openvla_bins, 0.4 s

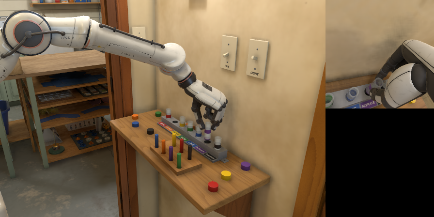R 168 62 993, 3 87 49, 99 4 -13, 8, tips 22 45 176, 22 85 178, 9 64 90, -14 60 80, -31 60 72. Camera 528, -1 -93 -37

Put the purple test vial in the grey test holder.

128 135 130 128 128 128 0 128 128 128 128 128 128 128 128 128 128 128 128 128 128 128
